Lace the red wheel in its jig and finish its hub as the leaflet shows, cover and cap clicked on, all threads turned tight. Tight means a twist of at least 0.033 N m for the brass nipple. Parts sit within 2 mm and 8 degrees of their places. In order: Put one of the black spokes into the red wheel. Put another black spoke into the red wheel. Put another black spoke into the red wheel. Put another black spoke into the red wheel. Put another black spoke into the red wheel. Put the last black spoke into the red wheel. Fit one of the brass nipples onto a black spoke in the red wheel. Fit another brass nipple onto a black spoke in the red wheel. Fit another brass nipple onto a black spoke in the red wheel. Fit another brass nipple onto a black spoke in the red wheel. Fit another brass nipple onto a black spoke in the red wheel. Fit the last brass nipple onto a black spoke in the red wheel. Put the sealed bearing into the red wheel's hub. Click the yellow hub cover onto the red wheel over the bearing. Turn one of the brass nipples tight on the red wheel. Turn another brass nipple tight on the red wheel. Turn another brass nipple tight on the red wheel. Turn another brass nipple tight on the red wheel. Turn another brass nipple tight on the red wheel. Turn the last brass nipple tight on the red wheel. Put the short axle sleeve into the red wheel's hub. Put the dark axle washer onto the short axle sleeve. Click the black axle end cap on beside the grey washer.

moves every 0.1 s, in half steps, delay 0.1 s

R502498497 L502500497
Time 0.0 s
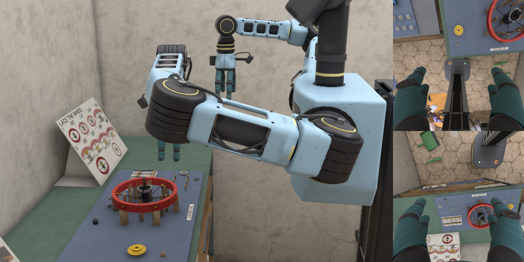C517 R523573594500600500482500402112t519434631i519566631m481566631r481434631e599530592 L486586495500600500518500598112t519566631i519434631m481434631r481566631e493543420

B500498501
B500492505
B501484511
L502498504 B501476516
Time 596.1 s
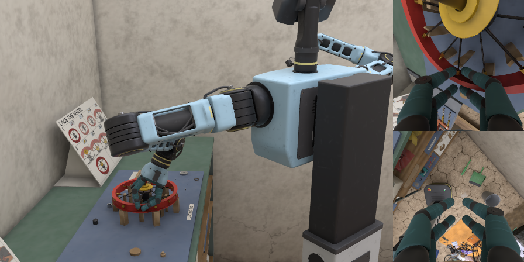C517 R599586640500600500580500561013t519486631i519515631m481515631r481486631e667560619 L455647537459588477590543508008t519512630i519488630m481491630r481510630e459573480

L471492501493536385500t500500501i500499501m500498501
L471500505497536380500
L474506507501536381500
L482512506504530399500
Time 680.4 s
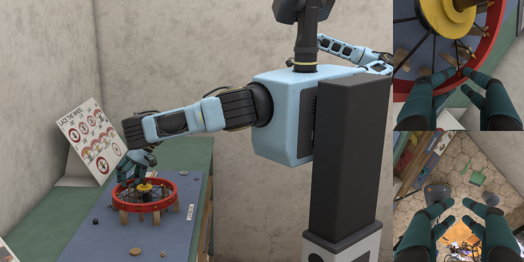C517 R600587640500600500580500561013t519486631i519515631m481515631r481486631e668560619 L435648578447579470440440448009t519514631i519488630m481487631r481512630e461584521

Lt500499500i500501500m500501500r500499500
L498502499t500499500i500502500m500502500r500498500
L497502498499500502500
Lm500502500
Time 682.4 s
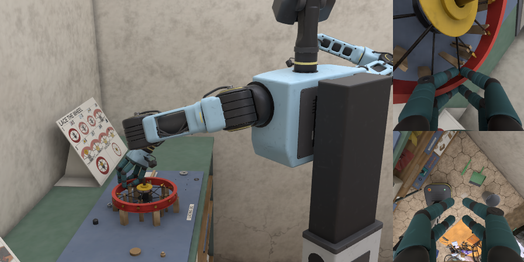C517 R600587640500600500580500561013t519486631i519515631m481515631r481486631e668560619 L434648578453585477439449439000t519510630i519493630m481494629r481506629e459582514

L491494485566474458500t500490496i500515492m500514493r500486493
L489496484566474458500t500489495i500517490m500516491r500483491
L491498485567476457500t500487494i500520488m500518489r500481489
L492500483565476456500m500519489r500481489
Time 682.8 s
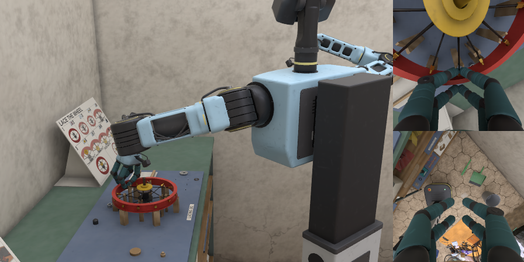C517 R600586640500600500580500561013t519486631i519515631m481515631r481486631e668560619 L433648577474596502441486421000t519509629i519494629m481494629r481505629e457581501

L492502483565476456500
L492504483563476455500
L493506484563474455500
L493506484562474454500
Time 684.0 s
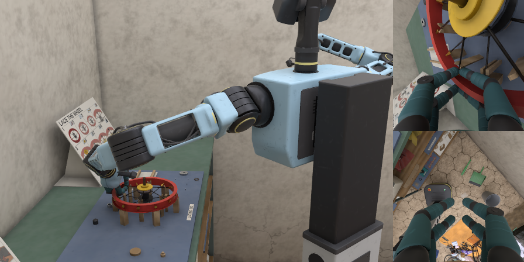C517 R600586640500600500580500561013t519486631i519515631m481515631r481486631e667560619 L432648574512572568481569430000t519508629i519493629m481495629r481505629e462580476

L501496503472510523500t500495498i500511495m500509496r500491496
L500496500482506514500t500497499i500509496m500506497r500494497
Li500511495m500508496r500492496
Lt500494498i500513494m500511495r500490495
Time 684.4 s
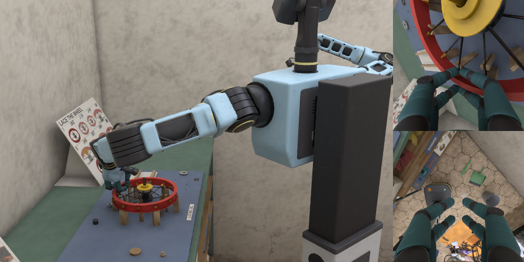C517 R600586640500600500580500561013t519486631i519515631m481515631r481486631e667560619 L432648575506583555469554422000t519508630i519492630m481494629r481506629e460579479

Lt500492496i500516492m500513493r500487493
Lt500490496i500518491m500515492r500485492
Lt500492497i500515493m500512494r500487494
Lt500498499i500505498m500504498r500496498
Lt500502500i500499500m500499500r500501500
Lt500502500i500498500m500498500r500502500
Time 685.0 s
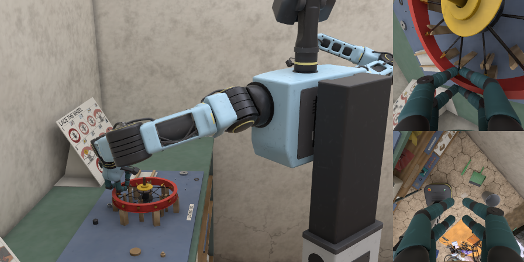C517 R600586640500600500580500561013t519486631i519515631m481515631r481486631e667560619 L432648575506584554469553421000t519509630i519492630m481494629r481506629e460579479

hold
hold
L501498498499502502500
L504494498490504508500
L508488498478510517500t500501500i500499499m500499500r500502500
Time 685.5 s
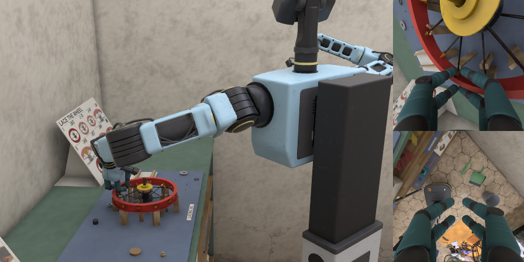C517 R599586639500600500580500561013t519486631i519515631m481515631r481486631e667560619 L432648574506584554468553421004t519510630i519490630m481492629r481508629e460578479

L511486505457518532500
L514486511434526549500t500501500r500501500
L514488518415534560500t500502501i500499501m500497501r500503501e480512619
L514492523404536567500i500497502e487514654
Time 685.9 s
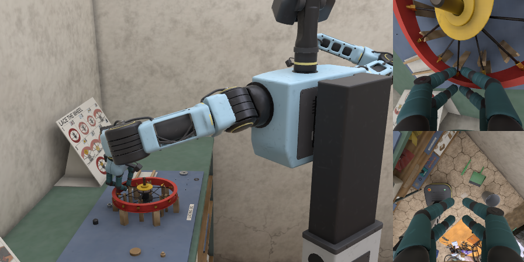C517 R599586639500600500580500561013t519486631i519515631m481515631r481486631e667560619 L434647575493595529450522416006t519511630i519489629m481491629r481509629e458580489

L513498525398538569500i500498502m500496502r500503502e501514673
L512504522403536565500i500499501r500502501
L508506517417530554500
L505508510437522541500
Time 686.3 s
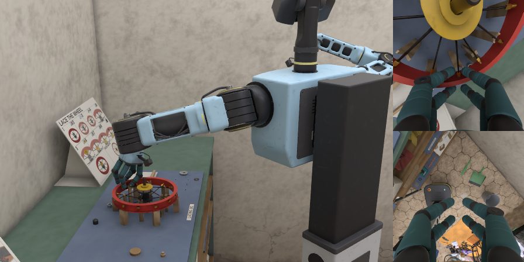C517 R599587640500600500580500561013t519486631i519515631m481515631r481486631e667560619 L435648578458589481437456436010t519513631i519487631m481487631r481512631e459582516

L502506504457514527500
L500506500473508516500m500501500
L498504499t500497499i500505498m500506498r500495498
hold
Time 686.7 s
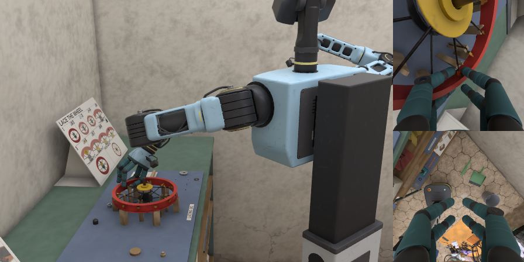C517 R600586640500600500580500561013t519486631i519515631m481515631r481486631e668560619 L435648578442574465442433455008t519512631i519488631m481487631r481512631e463584525

hold
Lm500503499
Li500502500
Lr500499500
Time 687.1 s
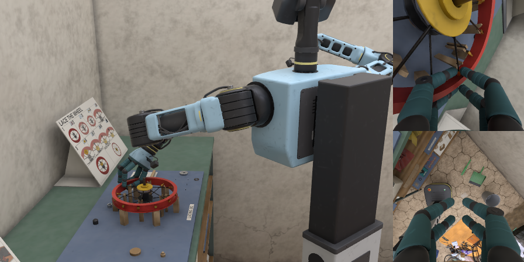C517 R600586640500600500580500561013t519486631i519515631m481515631r481486631e668560619 L435648578442573464442432456003t519510630i519491629m481492630r481508629e463584525

hold
Lt500499500
hold
Li500502499r500499500
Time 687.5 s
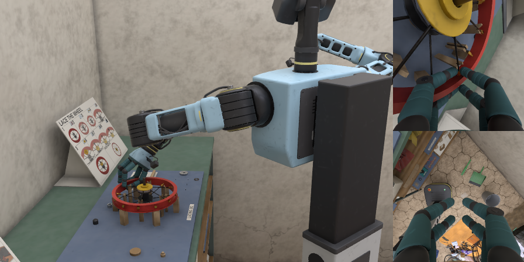C517 R600586640500600500580500561013t519486631i519515631m481515631r481486631e668560619 L435648578442573464442432456002t519510630i519491630m481493630r481508629e463584525

Lt500497499i500506498m500505498r500495498
Lt500495498i500509496m500507497r500492497
L499500497506500499500m500508497
L499498494515496491500t500494498r500492497
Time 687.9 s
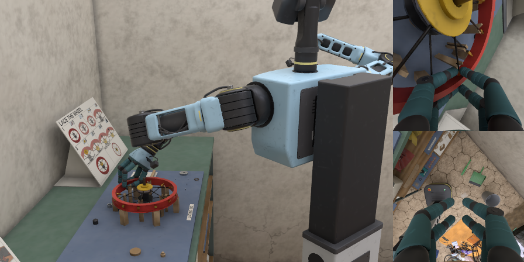C517 R600586640500600500580500561013t519486631i519515631m481515631r481486631e668560619 L434649578442573464442432455000t519509630i519492630m481494629r481506629e463584525

L497496493530490481500r500493497
L495494490547484473500
L493492489559480466500i500508497
L492492486564476462500t500492497i500510496m500510495r500490496
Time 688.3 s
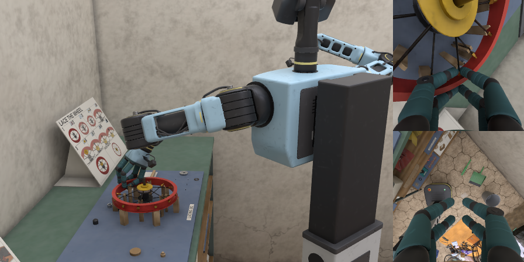C517 R600587640500600500580500561013t519486631i519515631m481515631r481486631e668560619 L434648578453585476438449440000t519509630i519493629m481494630r481506629e460583519

L491494485565476460500t500491496i500513494m500513494r500488494
L491496485566474458500t500489495i500515492m500515492r500486492
L491498485566474458500t500488494i500518491m500517491r500484491
L492500483565474456500t500487493i500520489m500519489r500481489
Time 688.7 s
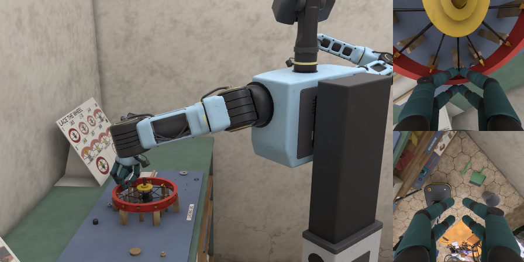C517 R600586640500600500580500561013t519486631i519515631m481515631r481486631e668560619 L433648577476597506442490419000t519508630i519493629m481495629r481506629e457581501

L493502484565476456500t500486493i500521488m500520488r500481489
L493502484563476455500t500487493
L495504485563476455500
L495506485562476454500
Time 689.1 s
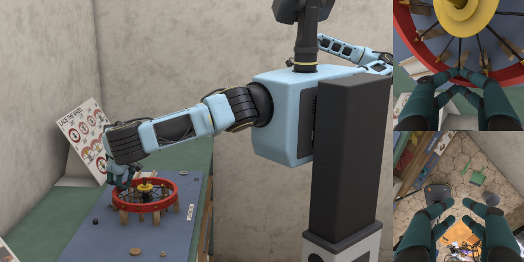C517 R599586639500600500580500561013t519486631i519515631m481515631r481486631e668560619 L433648575499592540457535417000t519508629i519493629m481495629r481505629e459580485

L494508487558478456500
L493506489548480464500
L494506491535486474500
L496502495520492487500
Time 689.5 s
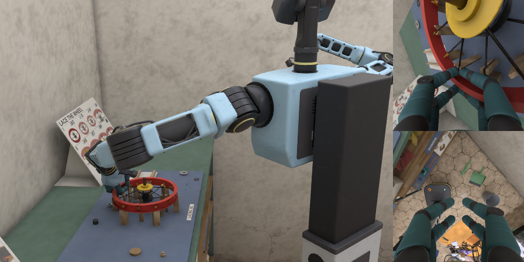C517 R599586639500600500580500561013t519486631i519515631m481515631r481486631e668560619 L432648574513573567480568429000t518508629i519493629m481495629r481505629e461580476

L499502497503498499500
L502500501486506510500
L503498502476510520500
L502494504470512526500
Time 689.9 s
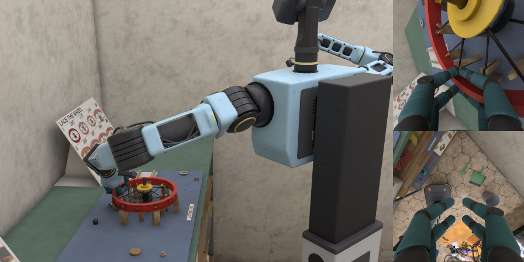C517 R600586640500600500580500561013t519486631i519515631m481515631r481486631e667560619 L432649574512573567480568429000t518508629i519493630m481495629r481505629e462580476

L502494501471510524500t500492497i500515492m500514493r500487493
Lt500497499i500509496m500507497r500494497
hold
Lt500495498i500510495m500508496r500492496
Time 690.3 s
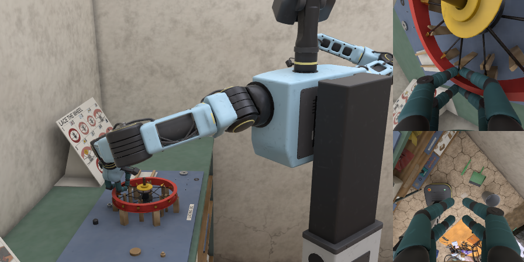C517 R600586640500600500580500561013t519486631i519515631m481515631r481486631e667560619 L432648575506583555469554422000t518508630i519492630m481494630r481506629e461579478

Lt500493497i499513493m500511494r500489494
Lt500492496i499516492m500513493r500486493
Lt500493497i500514493m500512494r500488494
Lt500497499i500505498m500504498r500496498
L501498498499502502500t500501500i500499500m500499500r500501500
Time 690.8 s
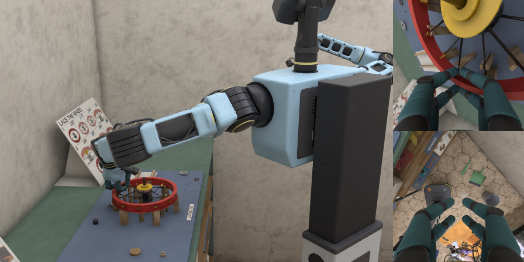C517 R600586640500600500580500561013t519486631i519515631m481515631r481486631e667560619 L432648575506583555469554422000t518508629i519492630m481495629r481506629e461579478

L502494497491504506500t500502500i500498500m500498500r500502500
L507488497481508516500t500501500i500500499m500499500r500501500
L512486503458518530500t500503500i500499500m500498500r500502500
L514484511435526547500t500502500i500499500e480504577
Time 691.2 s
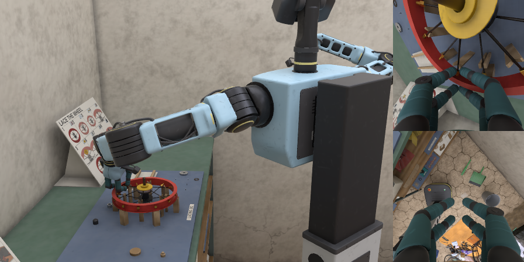C517 R599586639500600500580500561013t519486631i519515631m481515631r481486631e667560619 L433647574503587549463546419004t518509630i519489630m481493630r481508629e460578479

L514488518415534560500m500497500r500502500e478510618
L513492525404536567500t500500501r500501501e485514649
L513498525401538568500t500500501m500498501r500501501
L512502522402536566500m500498501r500502501
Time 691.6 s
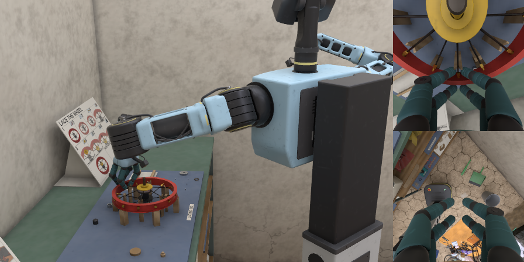C517 R599586640500600500580500561013t519486631i519515631m481515631r481486631e667560619 L435647576472596499439481423007t518511630i519488630m481490630r481510630e457581502

L509506515416530556500t500501501i500499501m500498501
L507508511433522543500r500502501
L503508507454514528500
L501506503472510515500t500498500i500502500m500501500r500499500
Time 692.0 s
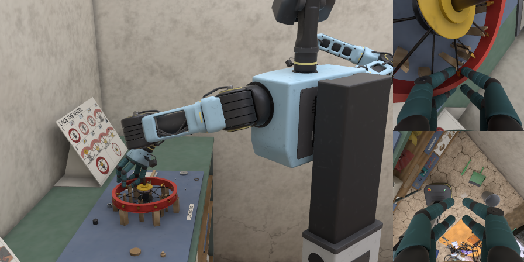C517 R600586640500600500580500561013t519486631i519515631m481515631r481486631e668560619 L435648578445577468441437450009t518512631i519487631m481488631r481512631e462584522

L498504499486506508500t500496498i500505498m500504498r500496498
Lm500505498r500495498
L499502497t500497499i500504499
hold
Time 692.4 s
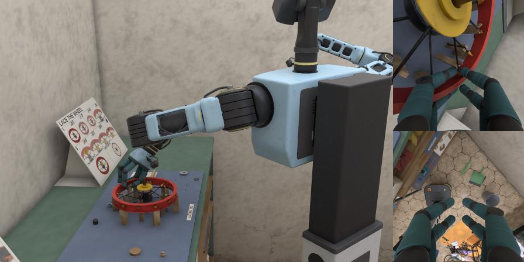C517 R600586640500600500580500561013t519486631i519515631m481515631r481486631e668560619 L435648578442573464442432456003t519509630i519490630m481492629r481509629e463584525

Lm500501500
hold
Lm500501500r500499500
hold
Lt500496499i500505498m500504499r500496499
Lt500494497i500508496m500507497r500493497
L499500497504498498500t500493497i500509496m500507497r500492497
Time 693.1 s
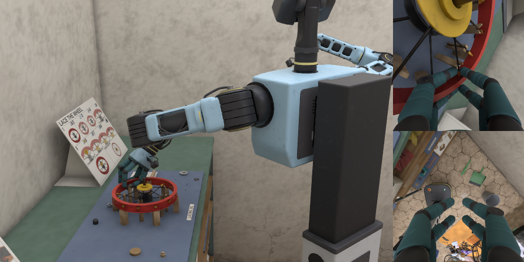C517 R600586640500600500580500561013t519486631i519515631m481515631r481486631e668560619 L435648578442573464442432456002t519509630i519491630m481493629r481507629e463584525

L499498494514494492500m500507497
L497496493528490485500m500507497
L496494491544484475500
L493494489556480467500m500508497r500493497
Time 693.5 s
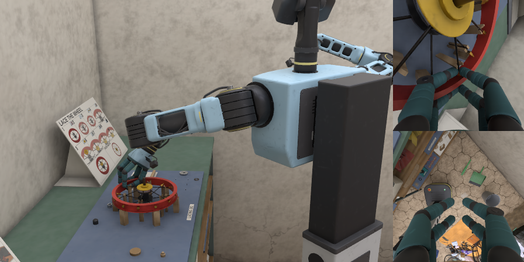C517 R600587640500600500580500561013t519486631i519515631m481515631r481486631e668560619 L434648578447579470440440447000t519508630i519492630m481494629r481506629e461583519

L491494488564478462500t500491496i500511495m500510495r500490495
L491494488566476461500t500489496i500513494m500513494r500487494
L492496486565476460500t500488494i500516492m500515492r500485492
L492498486566474458500t500487494i500518491m500517491r500483491
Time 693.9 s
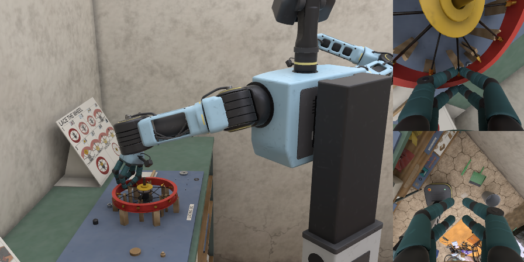C517 R600586639500600500580500561013t519486631i519515631m481515631r481486631e668560619 L434648577466594492439472426000t518508630i519493630m481494629r481506629e458582506

L492500486565476456500t500485493i500520489m500519489r500481489
L492500483565476456500
L493502484563476455500i500521489
L493504484563474455500i500521488
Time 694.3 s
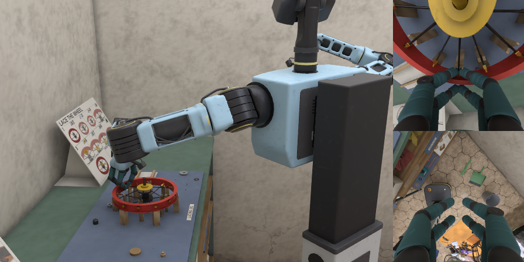C517 R599586639500600500580500561013t519486631i519515631m481515631r481486631e668560619 L433648576490596525449517416000t518507630i519492630m481495629r481506629e458580489

L495506485562474454500
L494506487561476455500
L495506490551480463500
L494506491538486472500
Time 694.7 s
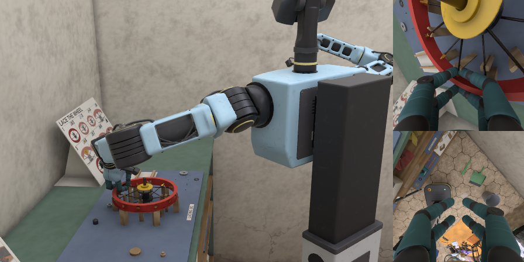C517 R599586639500600500580500561013t519486631i519515631m481515631r481486631e667560619 L433648575509581558472558423000t518507630i519492630m481495629r481506629e461579478

L496504495521492485500
L499502497508498495500
L502500501489504510500
L503498502477508519500
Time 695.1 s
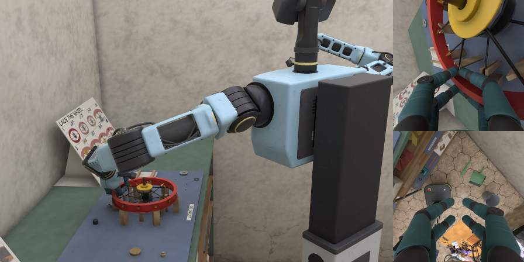C517 R600586639500600500580500561013t519486631i519515631m481515631r481486631e667560619 L432648574514569571484572432000t518507630i519492630m481495629r481506629e462581475

L504494505468512525500
L502494504470510526500t501490495i499518491m500515492r500485492
L501496503479508518500t501494497i499512495m500509496r500491496
Lt501495498i499509496m500506497r500494497
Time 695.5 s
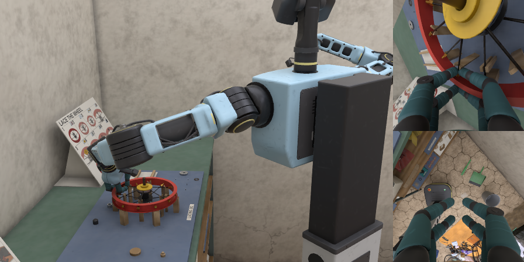C517 R599586640500600500580500561013t519486631i519515631m481515631r481486631e667560619 L432648575507582557470556423000t518507630i519492630m481495629r481506629e461579478

Lt500495498i499509496
Li499509496
Li499510496
Li499509496
Lt500498499i500504498m500503499r500497499
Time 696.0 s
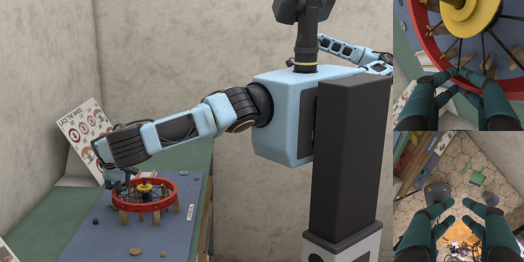C517 R599586639500600500580500561013t519486631i519515631m481515631r481486631e667560619 L432648575506583555468554422000t519507630i519491630m481494629r481506629e461579479

Lt500501500i500499500m500499500r500501500
Lt500503500i500498500m500498500r500502500
L501498498i500498500m500498500r500502500
hold
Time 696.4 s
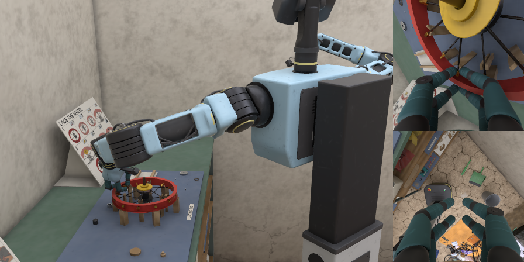C517 R599586639500600500580500561013t519486631i519515631m481515631r481486631e667560619 L432648575506583555468554422005t519510630i519489631m481492629r481508630e461579479

hold
L504494498494502506500t500501500m500499500r500501500
L505490496485506512500t500502501i500499501m500497501r500503501e495488508
L509486501465514526500t500503500i500498500m500495501r500505501
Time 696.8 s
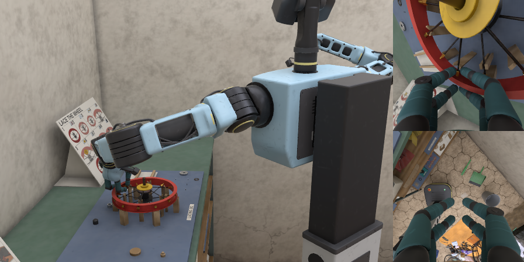C517 R599586639500600500580500561013t519486631i519515631m481515631r481486631e667560619 L432648574505585553467552421006t519511630i519489630m481492630r481509630e461579478

L514486508441524541500t500503500i500498500m500495501
L516488517420530556500t500502500i500498500m500496501
L514490523407536567500t500500501i500500501m500499501r500500501
L513496525400536570500t500498500i500503499m500503499r500497499
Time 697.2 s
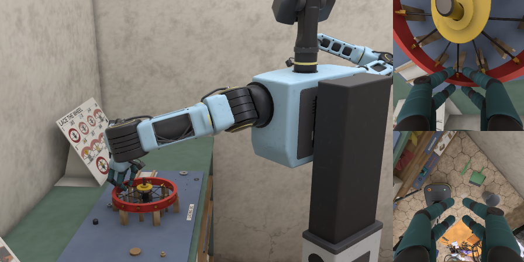C517 R599586639500600500580500561013t519486631i519515631m481515631r481486631e667560619 L434647575488597522446513417011t519514631i519486631m481487631r481514631e458579487

L513502525400536567500i500505498m500505498r500495498
L512506519410532557500t500499500i500501500m500500501r500500501
L509508512429526546500i500498501m500498501r500502501
L504506505449518532500t500501500
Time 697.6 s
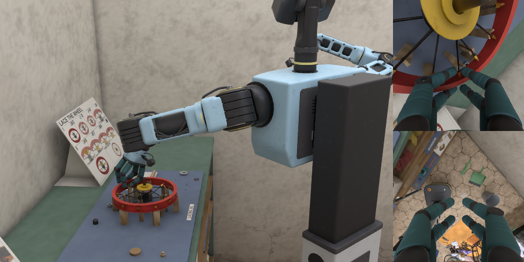C517 R599587640500600500580500561013t519486631i519515631m481515631r481486631e667560619 L435648578454585476438449440006t519512631i519489630m481489630r481511630e459583513

L500506500468510520500t500499500i500500501m500501500r500499500
L498504499481506512500t500498499i500504499m500504499r500496499
Lt500497499i500505498m500506498r500494498
Li500503499m500503499r500497499
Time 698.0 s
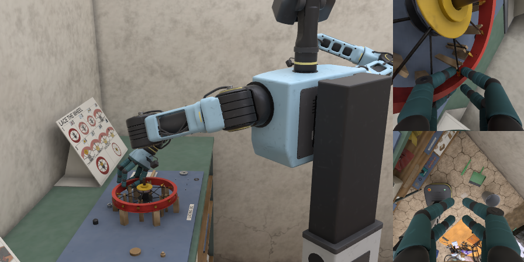C517 R600586640500600500580500561013t519486631i519515631m481515631r481486631e668560619 L435648578442573464442432455005t519511630i519489631m481490631r481511631e463585524

L499500497500500500500i500504499m500503499r500497499
hold
Lt500498500
hold
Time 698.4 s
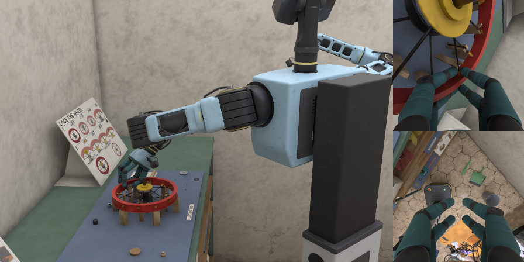C517 R600586640500600500580500561013t519486631i519515631m481515631r481486631e668560619 L435648578442573464442432456003t519510630i519491630m481493630r481508630e463585525

Lr500498500
Li500503499m500502500
Lt500498499
Lt500496498i500506497m500504498r500496498
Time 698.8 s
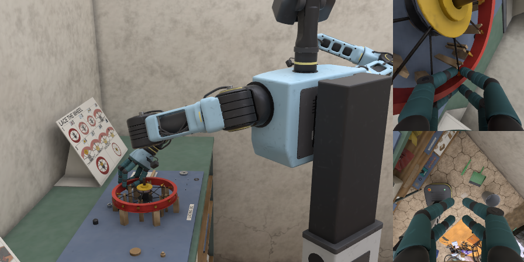C517 R600586640500600500580500561013t519486631i519515631m481515631r481486631e668560619 L435648578442573464442432456002t519510631i519491630m481493630r481507630e463585525

Lt500491496i500514494m500512494r500488494
L501500498t500486493i500522488m500520488r500480488
Lt500486493i500523487m500521488r500479488
L501500498503500499500t500486493
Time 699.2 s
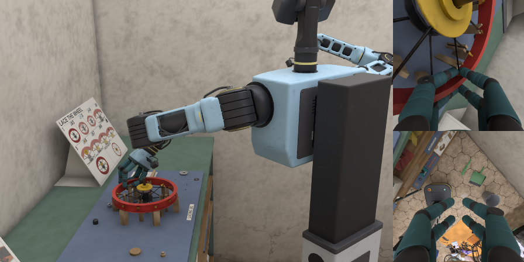C517 R600586640500600500580500561013t519486631i519515631m481515631r481486631e668560619 L435649578442573464442432456000t519508630i519493630m481495629r481505629e463585525

L498498496513496494500
L497496493526492485500
L494494491542486474500e475484438
L493492489555480468500e473482415
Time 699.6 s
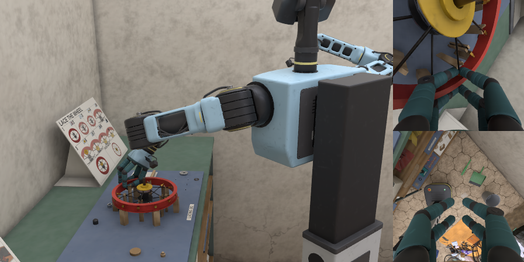C517 R600587640500600500580500561013t519486631i519515631m481515631r481486631e668560619 L434648578446579469440439448000t519508630i519493630m481495629r481505629e462584522

L491492488564476462500e477484401
L491494485565476460500e484488393
L491496485566476458500e491488393
L491496485566474458500
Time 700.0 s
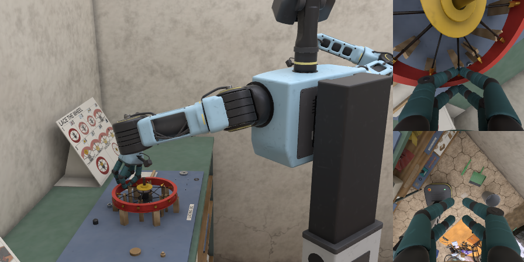C517 R600586640500600500580500561013t519486631i519515631m481515631r481486631e668560619 L434648577471596499440481422000t518508630i519493630m481495629r481505629e457581502

L491498485564474457500
L492500483565474456500
L493502484563476455500
L493504484563476455500
